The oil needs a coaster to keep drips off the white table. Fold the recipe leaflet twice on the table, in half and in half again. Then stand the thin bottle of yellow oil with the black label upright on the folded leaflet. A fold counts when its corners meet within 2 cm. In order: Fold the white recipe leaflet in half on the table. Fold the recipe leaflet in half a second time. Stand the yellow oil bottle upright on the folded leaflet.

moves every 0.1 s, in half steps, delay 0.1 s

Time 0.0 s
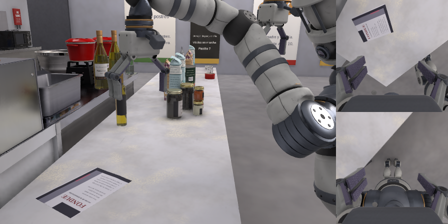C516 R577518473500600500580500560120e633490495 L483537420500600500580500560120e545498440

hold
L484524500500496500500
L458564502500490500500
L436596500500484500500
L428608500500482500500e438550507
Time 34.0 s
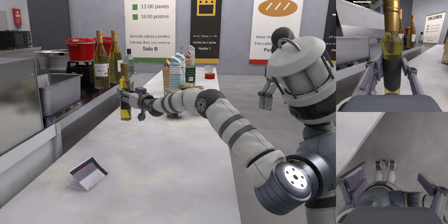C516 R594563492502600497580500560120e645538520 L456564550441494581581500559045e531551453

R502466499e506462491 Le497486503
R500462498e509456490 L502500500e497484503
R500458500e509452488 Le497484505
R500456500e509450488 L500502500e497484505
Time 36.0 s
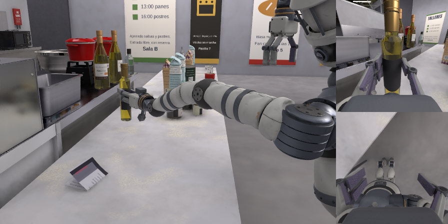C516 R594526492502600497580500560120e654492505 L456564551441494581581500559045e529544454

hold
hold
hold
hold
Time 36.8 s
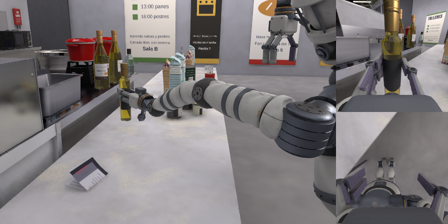C516 R593525492502600497580500560120e655491505 L456564549440494580580500560045e529541454

L497482388500474500500
L495482387502472500500
L495484387501472502500
L496482386502472500500
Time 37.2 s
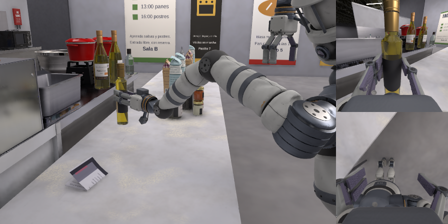C516 R593525492502600497580500560120e655491505 L455561528428494569570500572045e533522451

L494484383500472500500e527446484
L494484385500472500500e524454485
L493484387501472502500e520460484
L496484386501472502500
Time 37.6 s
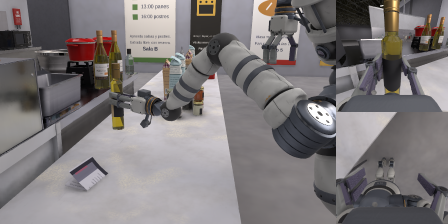C516 R593525492502600497580500560120e655491505 L455559507417494556556500583045e537511447

L496484384501472502500
L496484384500470500500
L496484384500470500500
L496484384501472502500
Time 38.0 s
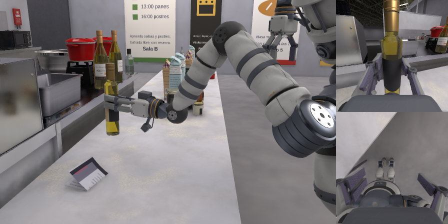C516 R593525492502600497580500560120e655491505 L454556485409494541541500591045e540504443

L496484384501472502500
L493488389501474502500
L489490394500474500500
L483496403500478500500
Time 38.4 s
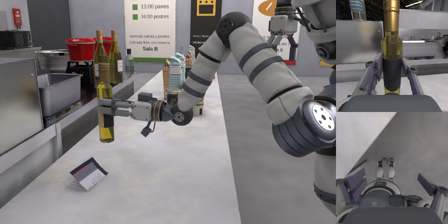C516 R593525492502600497580500560120e655491505 L454554464403494524524500597045e541499439

L479500410500480502500
L476504422500484502500
L474506430500484500500
L474506432500486500500
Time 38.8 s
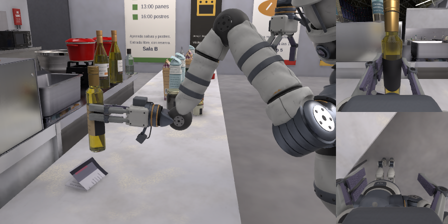C516 R593525492502600497580500560120e655491505 L450554447401494512512500599045e538498435

L475506434500486500500
L483506452
L492500475
L500498494501498502500
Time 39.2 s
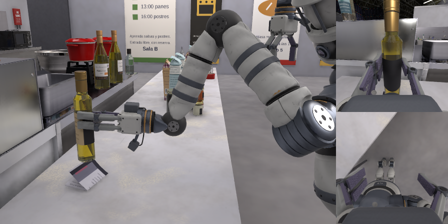C516 R593525492502600497580500560120e655491505 L445556435400494504504500600045e533499432

hold
hold
L500498502
L498504501
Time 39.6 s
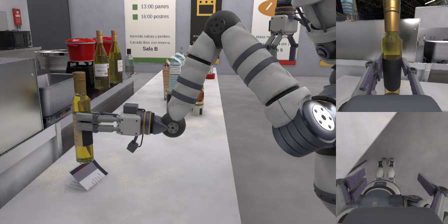C516 R593525492502600497580500560120e655491505 L445556434400493503503500600045e533499432

L495520503
L493534502
L491544504
L491542504
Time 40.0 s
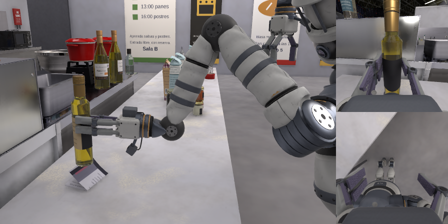C516 R593525492502600497580500560120e655491505 L444559435400493503503500600045e530502433

L491544504
L491538502
L493534502498500500500
L496524501
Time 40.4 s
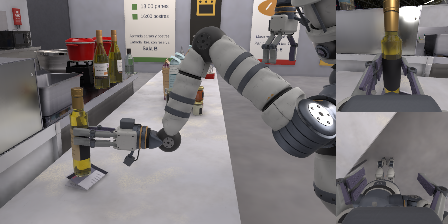C516 R593525492502600497580500560120e655491505 L442568435400493503503500600045e525509436

L500518502
L500512500
hold
L500502500
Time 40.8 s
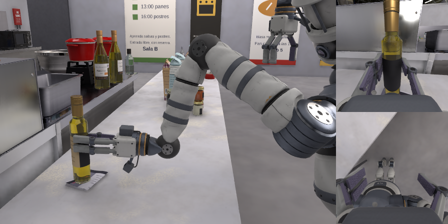C516 R593525492502600497580500560120e655491505 L442572435400493503503501600045e524513437

hold
hold
hold
L502500500
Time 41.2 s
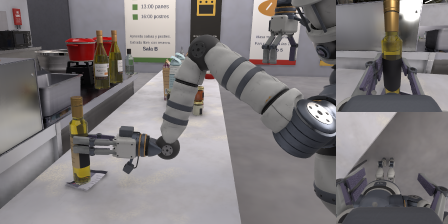C516 R593525492502600497580500560120e655491505 L442573435400494503503501600045e523513437

hold
hold
L500500500
L500502500500500500540
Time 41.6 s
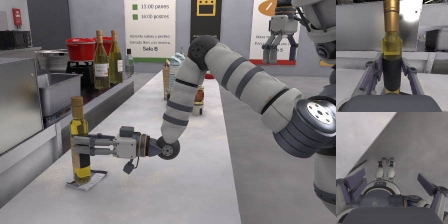C516 R594525492502600497580500560120e655491505 L442573436400493503503501600045e523513437

hold
hold
hold
hold
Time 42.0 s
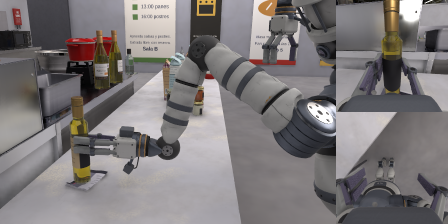C516 R594525492502600497580500560120e655491505 L442573436400493503503501600047e523514437

hold
hold
hold
L504498499
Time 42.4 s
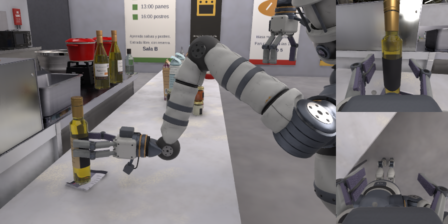C516 R594525492502600497580500560120e655491505 L442573436400493503503501600085e523514437

L521496499
L544494499
L560494499
L568492499500500498500
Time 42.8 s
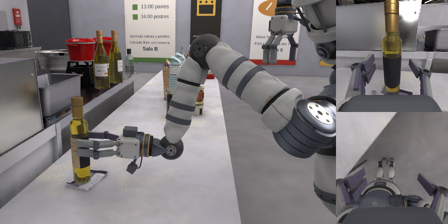C516 R594525492502600497580500560120e655491505 L446572435400494503503501600085e525512438

L575492498501500496500
L581488498501500496500
L585488497500500494500
L581490498
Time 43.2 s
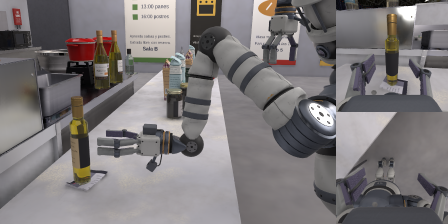C516 R594525492502600497580500560120e655491505 L460571435400496503503500600085e531508440

L554492497
hold
hold
L500500502500500500500
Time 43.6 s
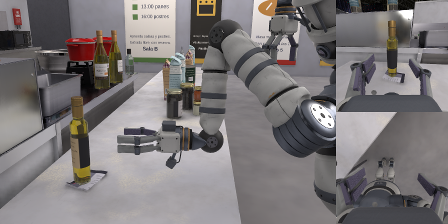C516 R594525492502600497580500560120e655491505 L471569434400498503503501600085e536504441

L500500500
hold
hold
hold
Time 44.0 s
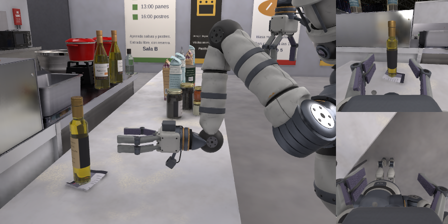C516 R594525492502600497580500560120e655491505 L471569435400498503503501600085e536504441

hold
hold
hold
hold
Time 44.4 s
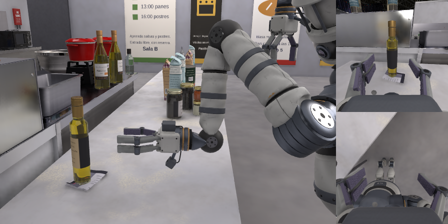C516 R594525492502600497580500560120e655491505 L470570435400498503503501600085e536504441

hold
hold
hold
hold
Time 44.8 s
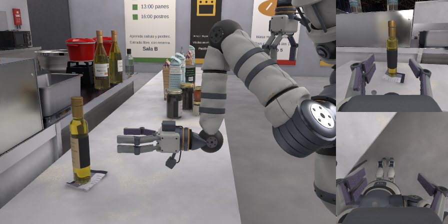C516 R594525492502600497580500560120e655491505 L470570435400498503503501600085e536504441

done
